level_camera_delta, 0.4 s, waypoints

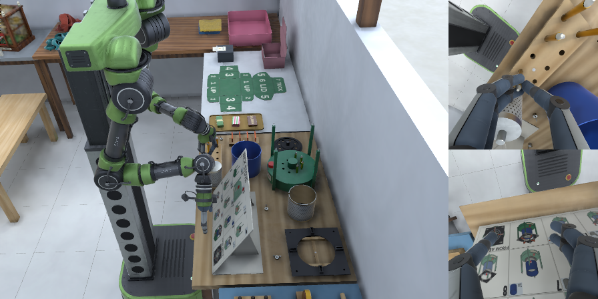R -112 1188 979, 0 100 0, 6 0 100, 87, tips 0 -53 146, 12 52 147, -12 52 147. L -119 1227 1405, 0 100 0, 83 0 55, 0, tips 0 5 145, 12 -7 147, -12 -5 146. Base. Camera 1327, -2 65 76, 100 4 0

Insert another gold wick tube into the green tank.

R500500500500500500501t500500500i500501500m500501500 L500484500t500498499i500503499m500502499 B500500500
